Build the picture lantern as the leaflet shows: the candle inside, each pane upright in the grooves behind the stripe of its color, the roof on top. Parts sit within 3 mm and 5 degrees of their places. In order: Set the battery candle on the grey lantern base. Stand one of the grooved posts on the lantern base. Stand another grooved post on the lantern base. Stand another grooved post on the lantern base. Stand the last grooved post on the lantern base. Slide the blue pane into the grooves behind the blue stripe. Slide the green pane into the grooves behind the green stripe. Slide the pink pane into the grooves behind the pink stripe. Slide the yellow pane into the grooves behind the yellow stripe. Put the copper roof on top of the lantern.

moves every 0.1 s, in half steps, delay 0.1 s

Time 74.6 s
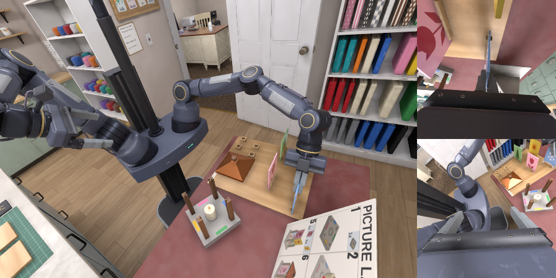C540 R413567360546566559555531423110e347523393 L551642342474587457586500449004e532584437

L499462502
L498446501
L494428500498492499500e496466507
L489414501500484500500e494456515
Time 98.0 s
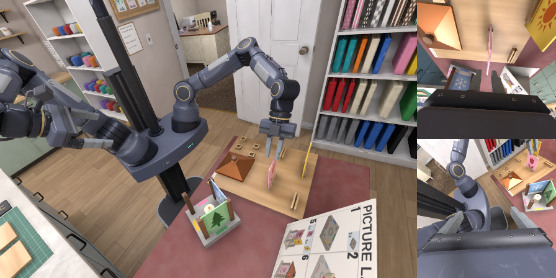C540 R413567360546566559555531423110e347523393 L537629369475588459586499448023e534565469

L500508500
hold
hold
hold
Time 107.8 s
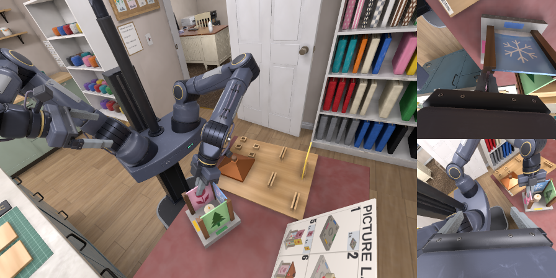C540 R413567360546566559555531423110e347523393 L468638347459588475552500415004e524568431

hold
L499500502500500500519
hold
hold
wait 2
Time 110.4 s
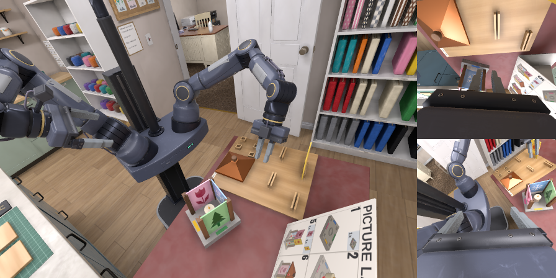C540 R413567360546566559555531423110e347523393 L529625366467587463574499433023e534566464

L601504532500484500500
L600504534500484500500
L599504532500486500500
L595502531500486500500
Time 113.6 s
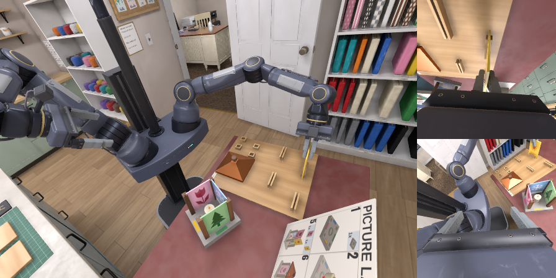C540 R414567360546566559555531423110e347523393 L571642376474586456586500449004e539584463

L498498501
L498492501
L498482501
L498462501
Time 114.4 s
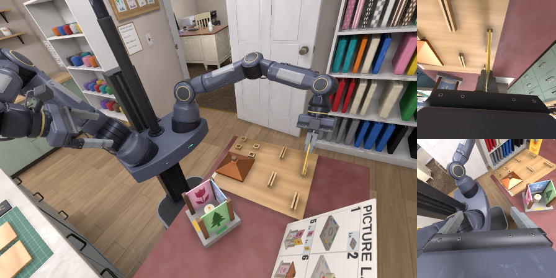C540 R414567360546566559555531423110e347523393 L569630375475586456586500450004e537575464

L432446469500482500500e484450519
L417458462500476500500e483450518
L412466459500472500500
L408472458499472502500
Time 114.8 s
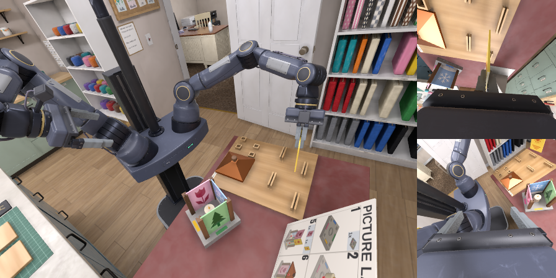C540 R414567360546566559555531423110e347523393 L554619368482586453593500463004e533563467

L406472457499470502500
L408472458500470500500
L408472458500470500500
L410474458500470500500e459448468
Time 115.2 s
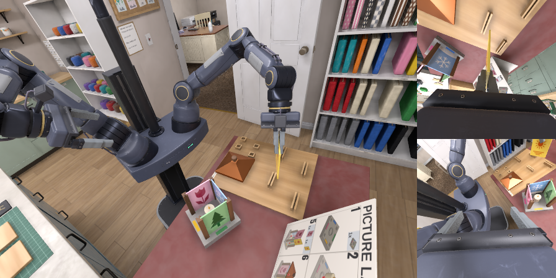C540 R413567360546566559555531423110e347523393 L535613359492586450599500485004e524550463

L408472458500470500500
L407472460500470500500
L409472460500472500500
L409474460500472500500
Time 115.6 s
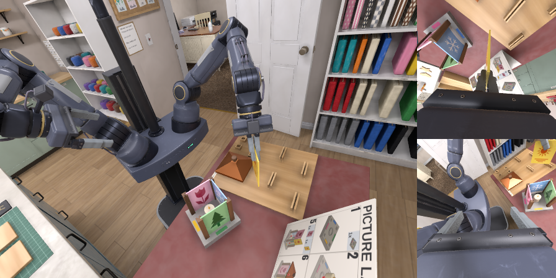C540 R413567360546566559555531423110e347523393 L515608350504587450600500507004e514539454

L409472460498470499500
L411474461498470499500e449476444
L409472460500470500500e449484438
L411474461499470502500e445490437
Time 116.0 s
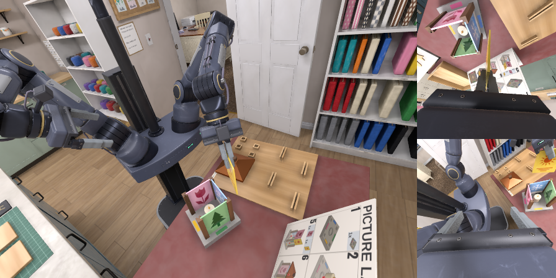C540 R413567360546566559555531423110e347523393 L495603341515586452596500528004e502533442

L411474463499472502500
L416480466498476499500
L422488468498480499500
L437504474500486500500
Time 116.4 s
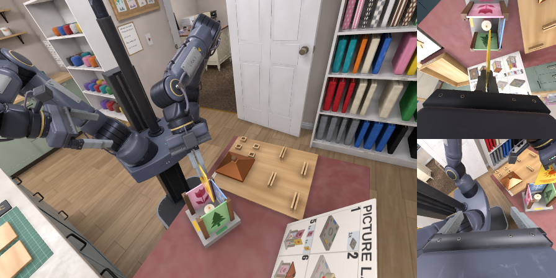C540 R413568360546566559555531423110e347523393 L476598332524586455588500547004e489533429

L452518480500492500500
L470528489
L484530498
L496522501
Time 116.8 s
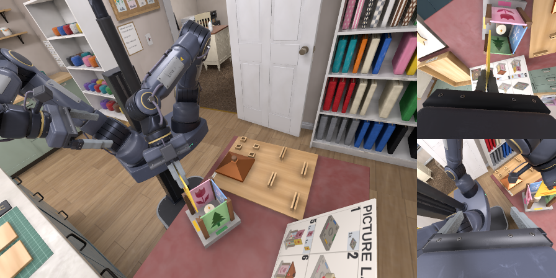C540 R413568360546566559555531423110e347523393 L467603328526586457586500552004e484535423

L499512502500498500500
L499506504
hold
hold
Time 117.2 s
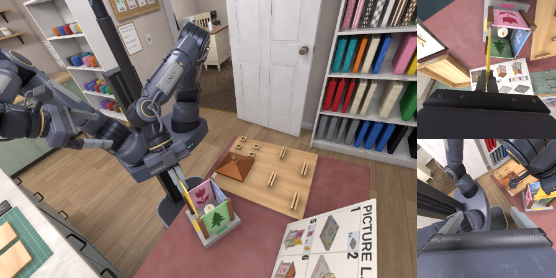C540 R413568360546566559555531423110e347523393 L467606328526586457585500552004e483535422

hold
hold
hold
L501498504
hold
hold
L501498504
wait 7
L499502502
L498506501
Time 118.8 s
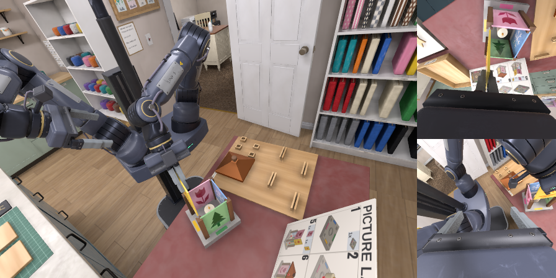C540 R413568360546566559555531423110e347523393 L467606328526586457585500552004e484535422

L498508501
L499508502
L501508502
L501508504
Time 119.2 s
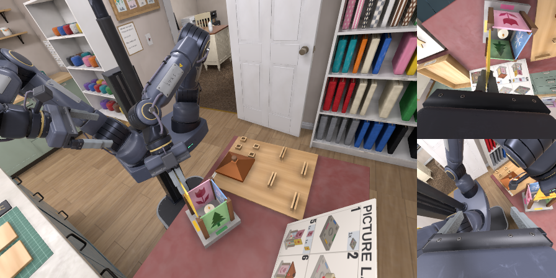C540 R413568360546566559555531423110e347523393 L466608328526586457585500552004e483535421

L499506504
L499506502e507506498
L501506502
L501506504
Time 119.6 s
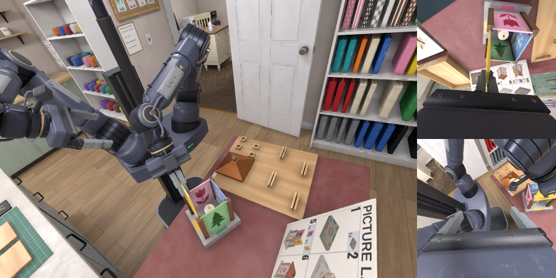C540 R413568360546566559555531423110e347523393 L466609328526586457585500552004e484536421

hold
L499500504
hold
hold
L501504502
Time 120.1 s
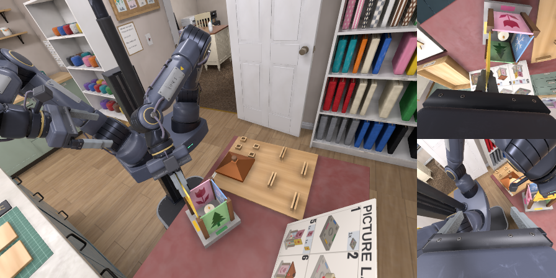C540 R413568360546566559555531423110e347523393 L467611328526586457585500552004e484537421

L499510502
L499520504
L499530504
L501542502
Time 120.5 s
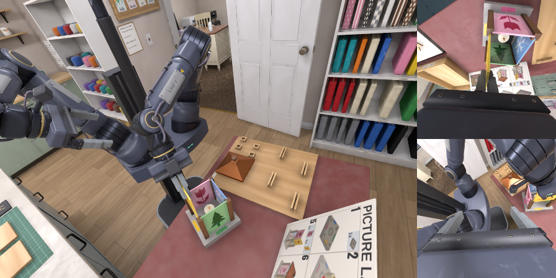C540 R413568360546566559555531423110e347523393 L466615328526586457585500552004e484538419

L501552502
L499556504
L499554504
L499550504
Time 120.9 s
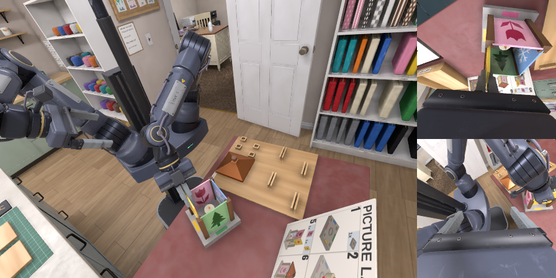C540 R413568360546566559555531423110e347523393 L467626328526586457585500552004e484540416

L501544502e503518482
L499536502e504516485
L499530504
L499520504
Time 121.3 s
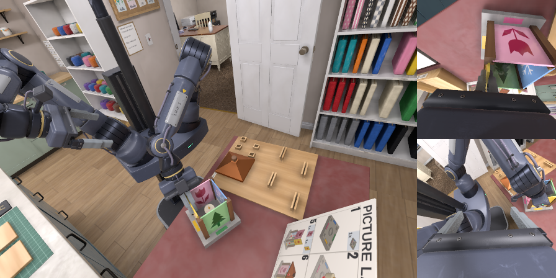C540 R413567360546566559555531423110e347523393 L466636328526586457585500552004e483544412

L501514504498500499500
L501508502
L499504502
hold
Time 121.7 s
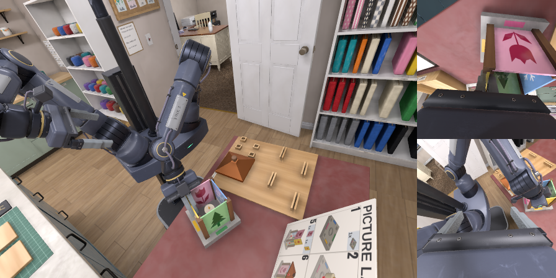C540 R413567360546566559555531423110e347523393 L467638328527586456585500552004e483545411

hold
L499500502500500500519
hold
hold
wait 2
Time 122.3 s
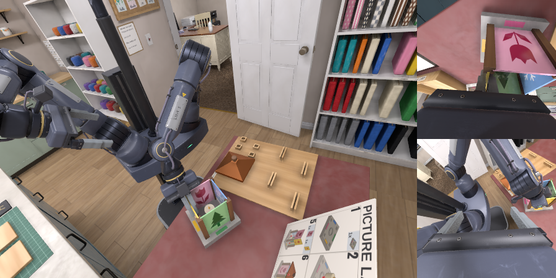C540 R413568360546566559555531423110e347523393 L466638328527586457585500552004e483545411

hold
L501498504
hold
L501492504
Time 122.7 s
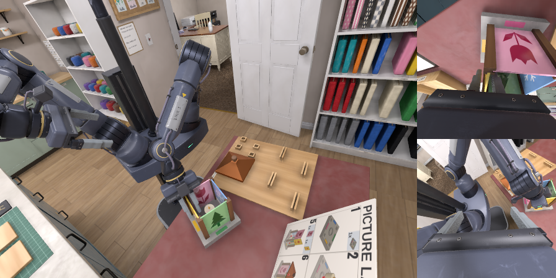C540 R413568360546566559555531423110e347523393 L466638328526586457585500552023e483545411

L499484504
L496466507
L493444510
L495428519500498500500
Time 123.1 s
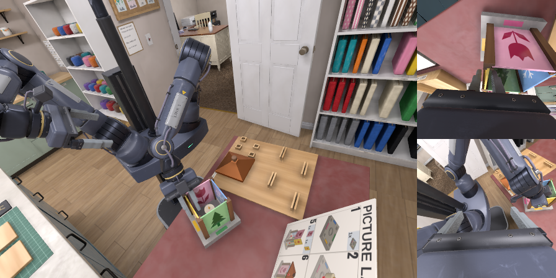C540 R413568360546566559555531423110e347523393 L466635328526586457585500552023e483543413

L500420531500492500500
L510430546500484500505
L522446564502474501500e506464552
L534472578501468502511
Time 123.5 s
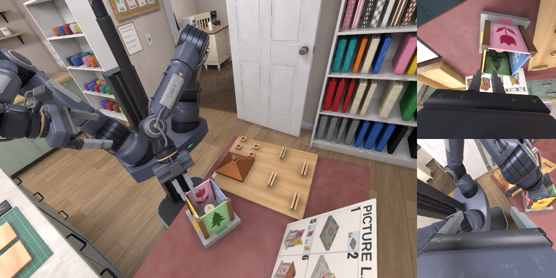C540 R413568360546566559555531423110e347523393 L467618336530586459580500559023e483533424

L545494585501464502500
L550512589502462501505
L550524589504462501500
L550530589503462503506
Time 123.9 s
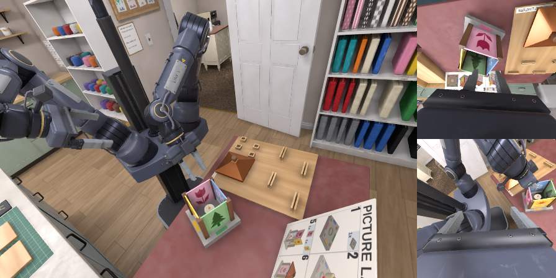C540 R413568360546566560555532423110e347523393 L477618354539587469562500579039e485528434

L549532586501462502500
L547534586501462502500e511494526
L547534586501462502500e514496525
L549536586502462501500e513496522
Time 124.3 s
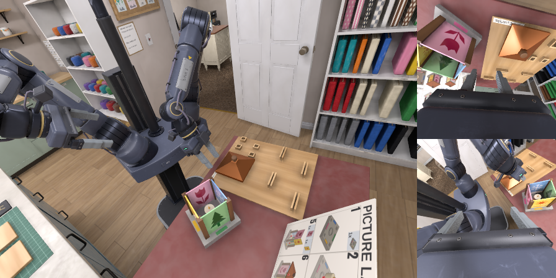C540 R413568360546566559555531423110e347523393 L486624370543588480541501591045e486526439

L547536584502464501500
L545542577501466502500
L542546566499468502500
L534548551499476502500
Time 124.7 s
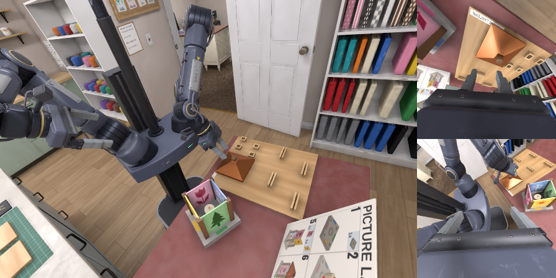C540 R413567360546566559555531423110e347523393 L498634389545589494512500599045e490526443

L524548534500486500500
L514538518500494500500
L508526508
L505514504
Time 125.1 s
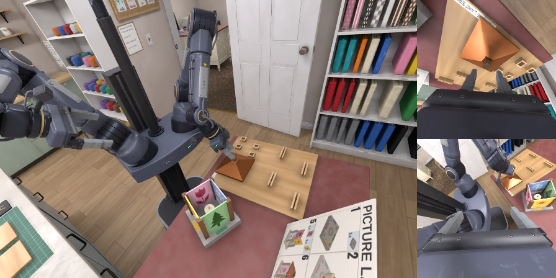C540 R413567360546566559555531423110e347523393 L503643395545589499502501600045e492529439

hold
L499500502
hold
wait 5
L499508502500498500500
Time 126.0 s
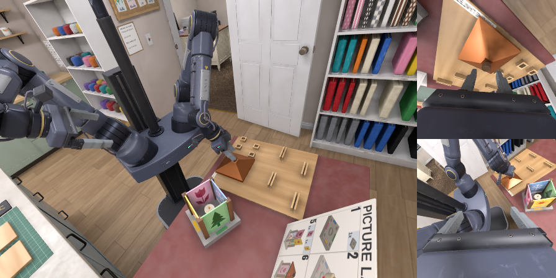C540 R413567360546566559555531423110e347523393 L503645395545589499502501600045e492529439

L502518501
L504524501
L506526502
L505520504
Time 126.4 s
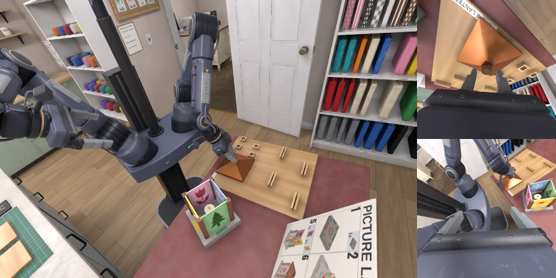C540 R413568360546566559555531423110e347523393 L504648394545589499501500600045e492531436

L503510503500500500460
L499506502500500500460
L499504502500500500460
hold
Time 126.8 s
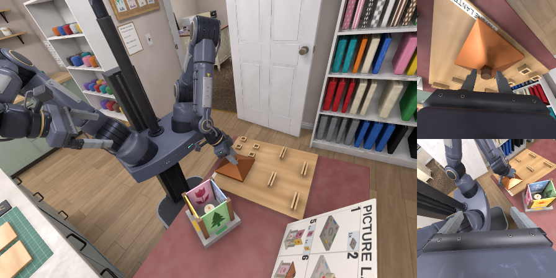C540 R413567360546566559555531423110e347523393 L505652394545589500501500600036e493533433

L499498502500500500471
L499498502
hold
L499490502
L499478502
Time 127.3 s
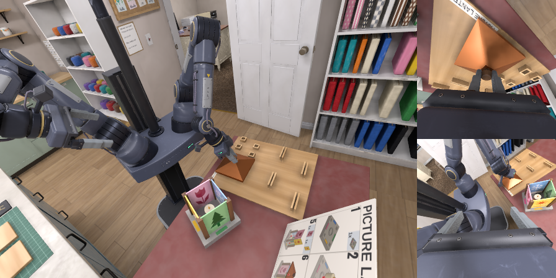C540 R413567360546566559555531423110e347523393 L505652394545589500501500600023e493533433

L500460500500502500500
L498442499500504500500
L496420493500508500500
L492406483498514499500
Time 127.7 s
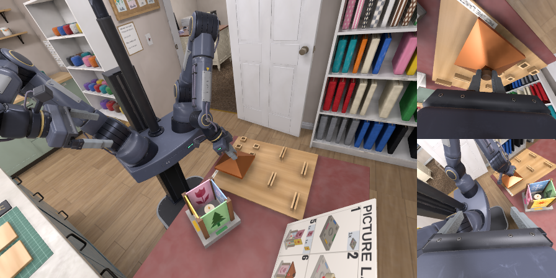C540 R413567360546566559555531423110e347523393 L504642394545589499503500600023e491527443

L486400469498518499500
L479402455500518500500
L470414438501518498500e493494509
L463430423501520498500
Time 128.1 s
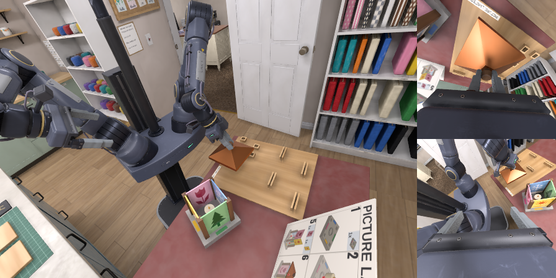C540 R413567360546566559555531423110e347523393 L502624388544589493514500599023e488523451

L460452412500520500500
L457468403498520499500
L453484400498520499500
L452490397498520499500
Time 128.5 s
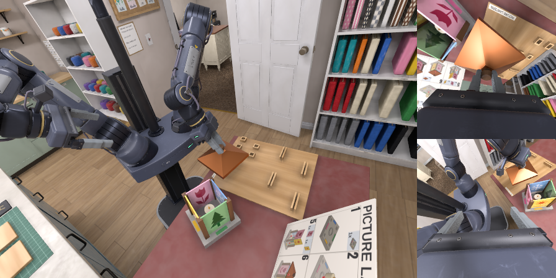C540 R413568360546566559555531423110e347523393 L493613369543589487529500596023e487525443

L454494404500520500500
L459496416500518500500
L463496425498514499500
L470498438498508499500
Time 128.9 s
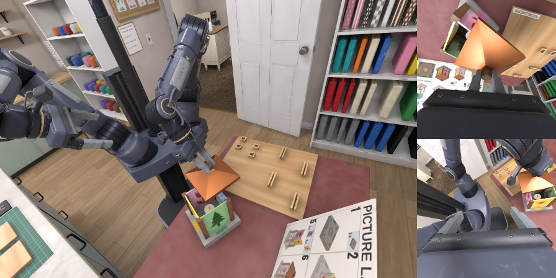C540 R413568360546566559555531423110e347523393 L482611346541589481543499590023e482532425

L479508457498504499500
L487518472e496522470
L494518486
L499512498
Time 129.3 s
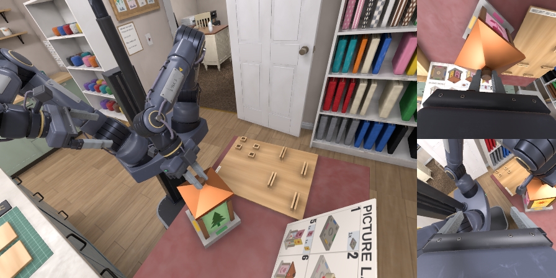C540 R413568360546566559555531423110e347523393 L478614337541589479546500589023e480536419

hold
hold
L501498504
hold
hold
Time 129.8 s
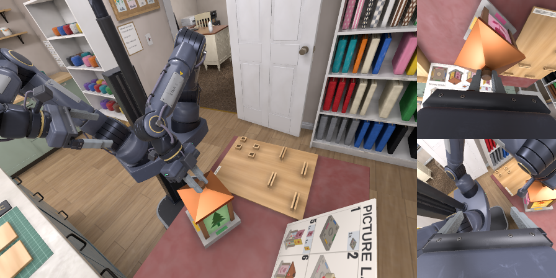C540 R413568360546566559555531423110e347523393 L478616336541589479546500589023e480537418

hold
hold
hold
L501496504
hold
hold
L499498504
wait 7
L499500504500502500500
L499504504
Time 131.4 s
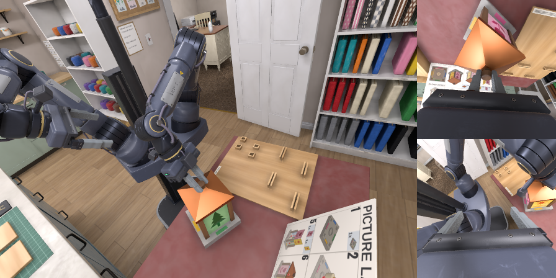C540 R413568360546566559555531423110e347523393 L478615336541589479546500589023e480537418

L499508504
L499510502
L499508502
L499506502
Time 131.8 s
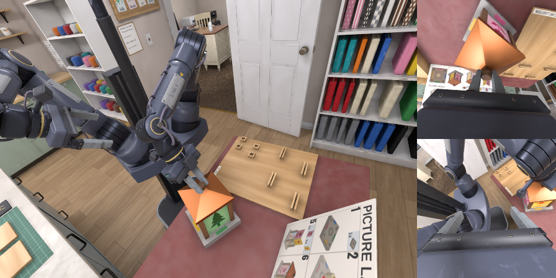C540 R413568360546566559555531423110e347523393 L477618336540589479546500589023e480537417

L499506504
L501506504
L501506504
L499506502
